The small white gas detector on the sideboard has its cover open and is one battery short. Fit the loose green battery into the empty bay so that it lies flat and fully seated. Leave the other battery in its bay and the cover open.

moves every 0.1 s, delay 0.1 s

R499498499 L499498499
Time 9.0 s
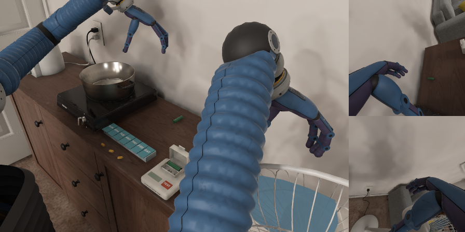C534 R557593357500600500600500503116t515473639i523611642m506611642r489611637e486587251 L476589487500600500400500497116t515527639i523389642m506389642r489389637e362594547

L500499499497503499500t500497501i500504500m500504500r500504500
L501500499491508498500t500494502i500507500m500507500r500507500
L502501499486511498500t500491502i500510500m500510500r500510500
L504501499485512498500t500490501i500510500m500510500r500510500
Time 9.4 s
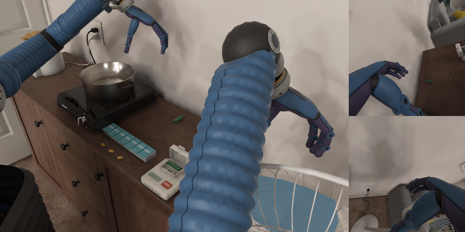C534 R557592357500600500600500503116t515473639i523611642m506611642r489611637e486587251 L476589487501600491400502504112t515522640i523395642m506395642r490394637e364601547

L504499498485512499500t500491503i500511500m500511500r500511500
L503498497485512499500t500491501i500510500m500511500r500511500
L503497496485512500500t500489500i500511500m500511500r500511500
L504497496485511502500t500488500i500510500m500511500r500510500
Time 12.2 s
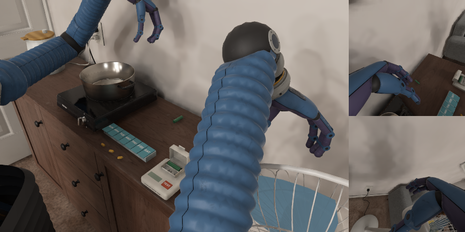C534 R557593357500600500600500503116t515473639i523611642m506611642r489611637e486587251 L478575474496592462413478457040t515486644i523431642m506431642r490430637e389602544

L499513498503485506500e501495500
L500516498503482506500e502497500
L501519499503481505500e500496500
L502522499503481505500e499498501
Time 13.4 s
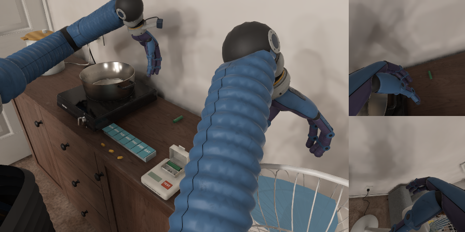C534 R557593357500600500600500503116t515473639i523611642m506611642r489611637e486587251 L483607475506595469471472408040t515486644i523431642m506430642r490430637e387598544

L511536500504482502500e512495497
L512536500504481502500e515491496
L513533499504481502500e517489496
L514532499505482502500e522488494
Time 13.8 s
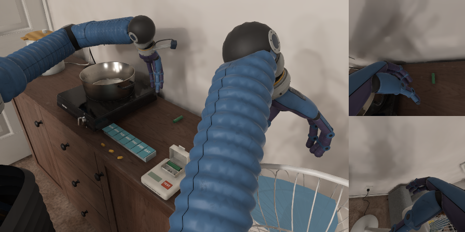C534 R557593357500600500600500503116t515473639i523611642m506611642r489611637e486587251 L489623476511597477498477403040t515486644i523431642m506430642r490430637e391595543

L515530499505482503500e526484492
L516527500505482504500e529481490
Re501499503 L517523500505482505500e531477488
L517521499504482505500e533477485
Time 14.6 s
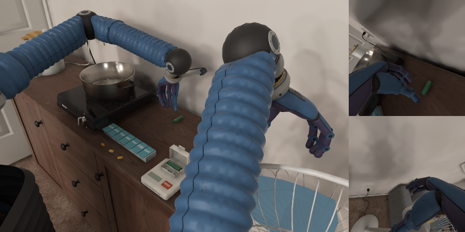C534 R557593357500600500600500503116t515473639i523611642m506611642r489612637e486587251 L502644477505600492548491412040t515486644i523431642m506430642r490430637e413579534

hold
L498497499500500500500
R498498499
L500500499
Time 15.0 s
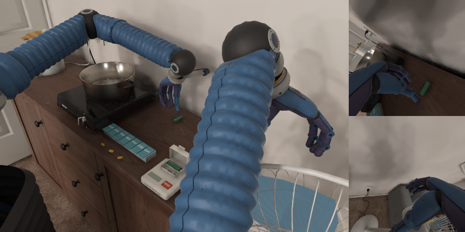C534 R556592357500600500600500503116t515473639i523611642m506611642r489612637e486587251 L503644477504600493550492414040t515486644i523431642m506430642r490430637e415578532

L504505501e506494496
L506511502e507491495
L505516502e508495495
R499499498 L502521501e509505496
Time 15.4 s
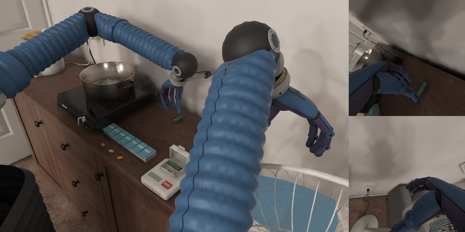C534 R557592357500600500600500503116t515473639i523611642m506611642r489612637e486586251 L505648478504600492550492414040t515486644i523431642m506430642r490430637e416575531

L501519500
L500517500
L499513499
L499508499
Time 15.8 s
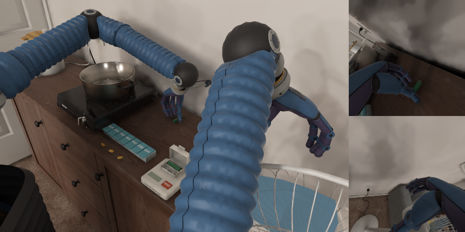C534 R557593357500600500600500503116t515473639i523611642m506611642r489612637e486586251 L505657478504600493550492414040t515486644i523431642m506430642r490430637e418578531

R499498499
L499500499
L499499499
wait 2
Lt500496500i500503500m500503500r500503500
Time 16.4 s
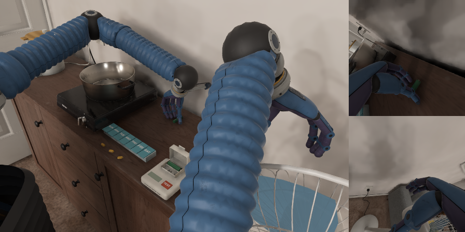C534 R557593357500600500600500503116t515473639i523611642m506611642r489612637e486586251 L505658478504600493550492414040t515486644i523431642m506430642r490430637e418579531

Lt500495500i500505500m500505500r500505500
Lt500495500m500505500r500505500
Lt500495500i500505500m500505500r500505500
Lt500495500i500504500m500505500r500505500
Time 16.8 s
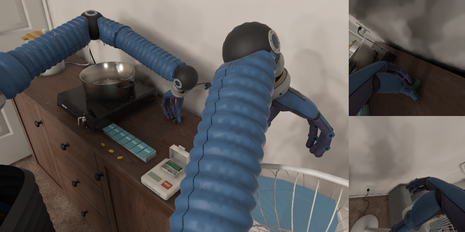C534 R557593357500600500600500503116t515473639i523611642m506611642r489612637e486587251 L505658478504600493550492414028t515480644i523436642m506436642r490436637e418579531

Lt500495500i500504500m500505500r500505500
Lt500495500i500504500m500505500r500505500
Lt500495500i500504500m500505500r500505500
Lt500495499i500504500m500505500r500505500
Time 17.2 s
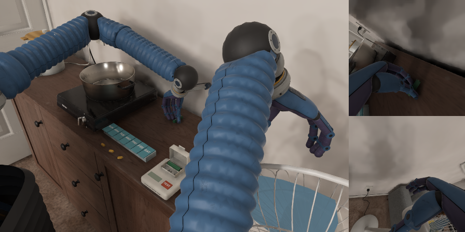C534 R557593357500600500600500503116t515473639i523611642m506611642r489612637e486586251 L505658478504600493550492414018t515474644i523441642m506442642r490441637e418579531

Lt500496499i500504500m500505500r500505500
Lt500501500i500499500m500505500r500505500
Lt500498500i500501499m500501499r500504500
Lt500492500i499504499m500501499
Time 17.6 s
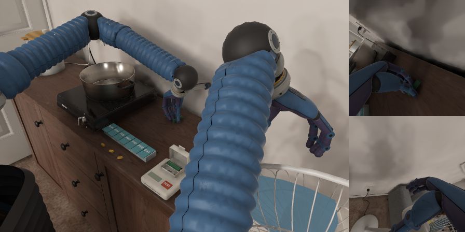C534 R557593357500600500600500503116t515473639i523611642m506611642r489612637e486586251 L505658478504600493550492414013t515472644i523442642m506447643r490448638e418579531

Lt500485499i499507498m500501498
Lt501485499i499507498m500503498
Lt501486499i499507497m500505498
Li499508497m500506498r500501500
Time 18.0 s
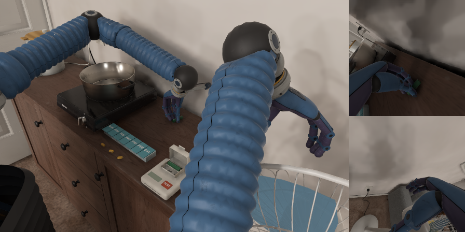C534 R557593357500600500600500503116t515473639i523611642m506611642r489612637e486586251 L505658478504600493550492414010t514469644i523443642m506445642r490449637e418579531

hold
Lt502487499
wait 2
L499497499
hold
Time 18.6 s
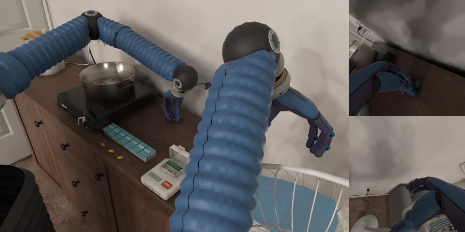C534 R557593357500600500600500503116t515473639i523611642m506611642r489612637e486586251 L505658478504600493550492414009t515469644i523444642m506445642r490450637e418579531

L499497498
hold
hold
hold
L496490495
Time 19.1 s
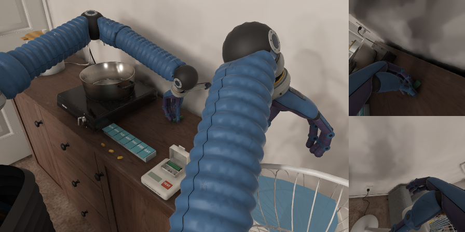C534 R557593357500600500600500503116t515473639i523611642m506611642r489612637e486586251 L505658478504600493550492414009t515469644i523444642m506445642r490450637e418579531

L493482490501501500500
L492476483502505502500
L492475477503510504500e513485490
L493477472503514505500t503487499m499506497e517475485
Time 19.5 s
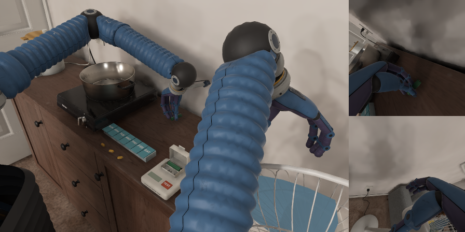C534 R557592357500600500600500503116t515473639i523611642m506611642r489612637e486586251 L503653475503600494548493412009t515469644i523444642m506445642r490450637e419577531

L493480471504516506500e519471482
L493483469506517506500e522477481
L494485468506517506500e524474477
L494488467506517506500e525470473
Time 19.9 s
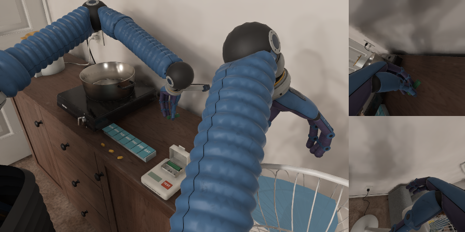C534 R557592357500600500600500503116t515473639i523611642m506611642r489612637e486586251 L500645463494600500527502404009t515469644i523444642m506446642r490450637e425566524

L494487467506517505500e524474473
L494488466506517505500e524476472
L494490466507517505500e524469467
L494491465507517504500e524470465
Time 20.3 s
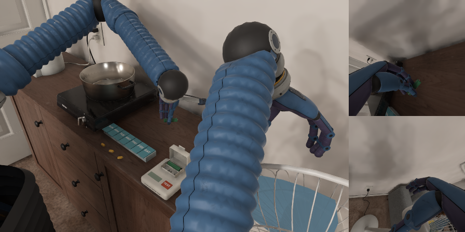C534 R557592357500600500600500503116t515473639i523611642m506611642r489612637e486586251 L497640449487598513499513401009t516469644i523444642m506446642r490450637e436551510

L494492465507517503500e523478467
L494493465507517503500e523480465
L494495465508517503500e522472458
L495494465508517502500e520471456
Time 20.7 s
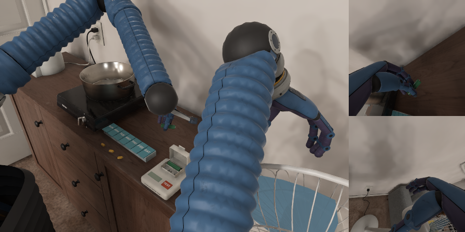C534 R557593357500600500600500503116t515473639i523611642m506611642r489612637e486586251 L495638435487595527474523406009t516469644i523444642m506446642r490450637e445539495

L495494464507518501500
L495496464507518501500
L495497465508517500500e518481454
L495498465508517500500e514471445
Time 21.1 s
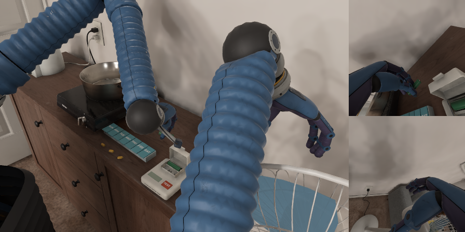C534 R557592357500600500600500503116t515473639i523611642m506611642r489612637e486586251 L494636423493592538453531417009t516469644i523444642m506446642r490450637e450533483

L495498464508517500500e514478448
L496500464508517499500e516490455
L497503466507515499500e517498459
L501506468504510499500
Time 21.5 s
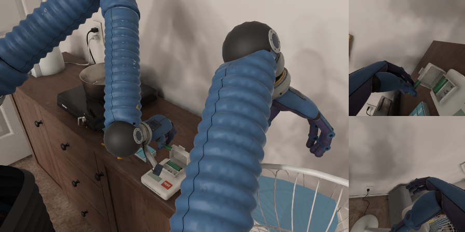C534 R557592357500600500600500503116t515473639i523611642m506611642r489612637e486586251 L493636409504587550435540435009t516469644i523444642m506446642r490450637e456524462

L505508472
L507510484
L507509496
L505505502
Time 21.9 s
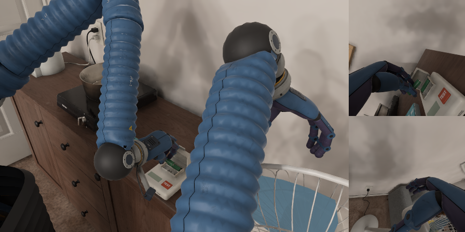C534 R557593357500600500600500503116t515473639i523611642m506611642r489612637e486587252 L496640398509585553430543443009t516469644i523444642m506446642r490450637e463527450

hold
Lt501487499i498508497m500505498
hold
hold
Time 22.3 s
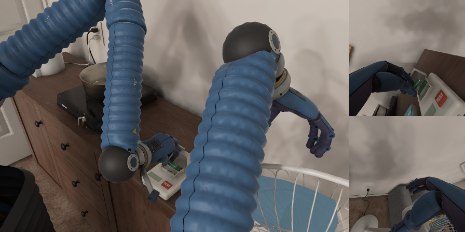C534 R557592357500600500600500503116t515473639i523611642m506611642r489612637e486586251 L497641398509585552430543443009t515469644i523444642m506446642r490450637e463527450

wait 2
L499499501
hold
L499498501
L499498501
hold
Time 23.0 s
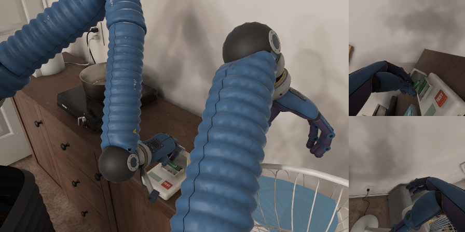C534 R557593357500600500600500503116t515473639i523611642m506611642r489612637e486587251 L497642399509585552430543443009t515469644i523444642m506446642r490450637e463527451

hold
L500502501500502501500
L501506501501504503500
L501508502501505503500
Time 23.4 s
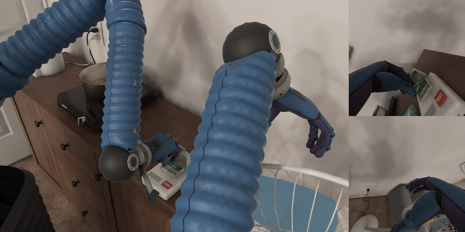C534 R557593357500600500600500503116t515473639i523611642m506611642r489612637e486586251 L497643399509585552428542445009t515469644i523444642m506446642r490450637e463528451

L501508502501505503500e504506499
L501508501500504502500e504505499
L500508501e505506498
L499508500500501501500
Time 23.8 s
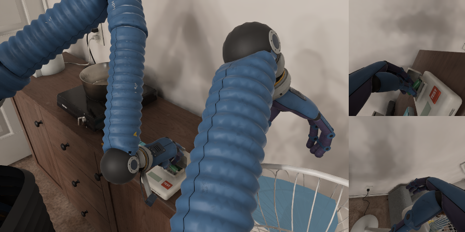C534 R557592357500600500600500503116t515473639i523611642m506611642r489612637e486586251 L498647399509585553424540449009t515469644i523444642m506446642r490450637e464529451

L500506500
L500503500
hold
hold
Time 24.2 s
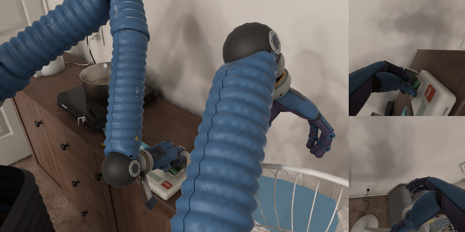C534 R557593357500600500600500503116t515473639i523611642m506611642r489612637e486586251 L498649399509584553423540450009t515469644i523444642m506445642r490450637e465531450

Lt501490500i499506498m500504499
Lt500497500i500502499m500501499
Lt500501500i500499500m500500499
Lm500499500r500499500
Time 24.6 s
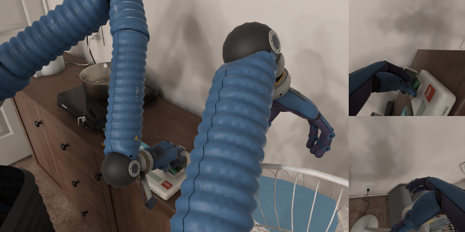C534 R557593357500600500600500503116t515473639i523611642m506611642r489612637e486586251 L498649399509585553423540450010t514469644i523443642m506445642r490450637e465531450

Lt500501500i500499500r500498500
Lt500502500i500499500m500499500
Lt500504500i500497499m500497499r500496500
Lt500505501i500498500
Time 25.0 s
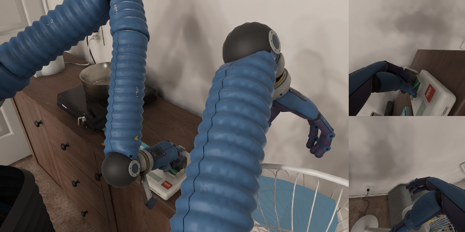C534 R557593357500600500600500503116t515473639i523611642m506611642r489612637e486586251 L498649399509585553423540450012t514470644i523441642m506443642r490448637e465531450

Lt501505500i500499500m500499500
Lt501504500i500501500
Li500502500
Li500503500
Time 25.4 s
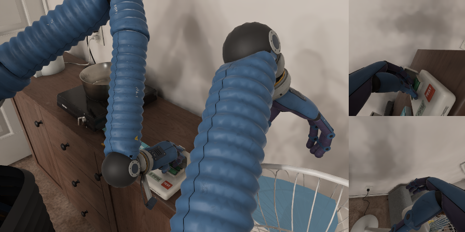C534 R557593357500600500600500503116t515473639i523611642m506611642r489612637e486586251 L498649399509585553423540450019t515475644i523440642m506441642r490445637e465531450

Li500502500
Lt500499500
hold
hold
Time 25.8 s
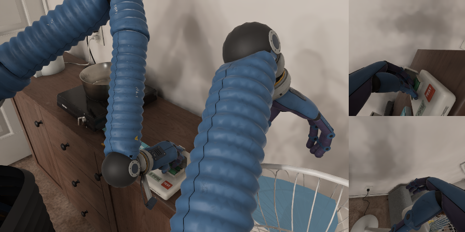C534 R557593357500600500600500503116t515473639i523611642m506611642r489612637e486586251 L498649399509585553423540450018t515475644i523442642m506442642r490445637e465531450

Lt500499500
L498494499t500504500i500496500m500497500r500495500
L496487498t500509500i500493500m500493500r500489500
L493477494498499499500t500512500i500490500m500490500r500486500
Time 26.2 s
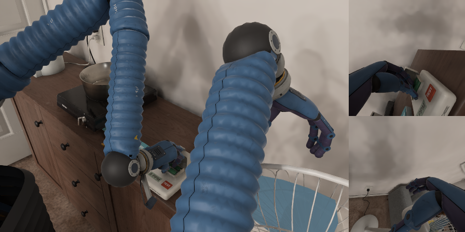C534 R557593357500600500600500503116t515473639i523611642m506611642r489612637e486586251 L498648399509584553423540450021t515476644i523440642m506440642r490443637e465530451

L490469490496498499500t500508500i500492500e489486505
L486464486494496498500e487484506
L482462482491495498500e484481504
L480465480490494498500e479471494
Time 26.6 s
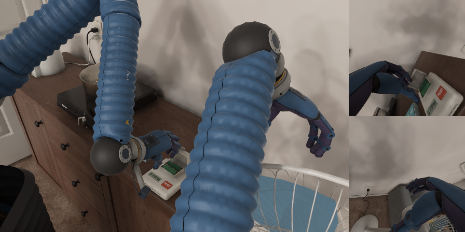C534 R557592357500600500600500503116t515473639i523611642m506611642r489612637e486586251 L493636394509588547426538444040t515486644i523431642m506431642r490430637e460524453

L480469480491494498500e480472490
L482476482493495499500e488483494
L485482485494496499500
L490487490496497499500
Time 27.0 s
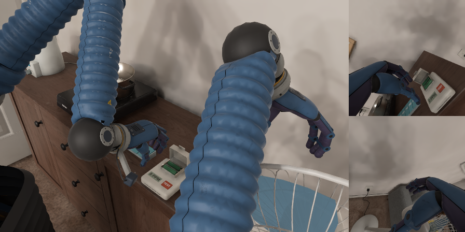C534 R557592357500600500600500503116t515473639i523611642m506611642r489612637e486587251 L486625386508593537431532435040t515486644i523431642m506431642r490430637e452513451

L495493496498499500500
hold
hold
hold
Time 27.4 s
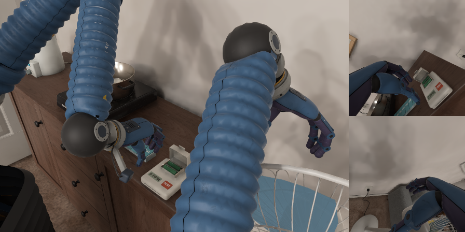C534 R557593357500600500600500503116t515473639i523611642m506611642r489612637e486586251 L484623384508594534433530433040t515486644i523431642m506431642r490430637e451512451

hold
hold
hold
hold
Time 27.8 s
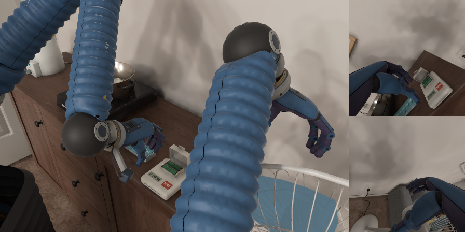C534 R557593357500600500600500503116t515473639i523611642m506611642r489612637e486586251 L484623384508594535433530433040t515486644i523431642m506431642r490430637e451512451

hold
hold
hold
hold
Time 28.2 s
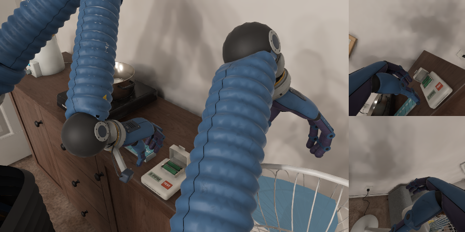C534 R557593357500600500600500503116t515473639i523611642m506611642r489612637e486586251 L484623384508594535433530433040t515486644i523431642m506431642r490430637e451512451

done
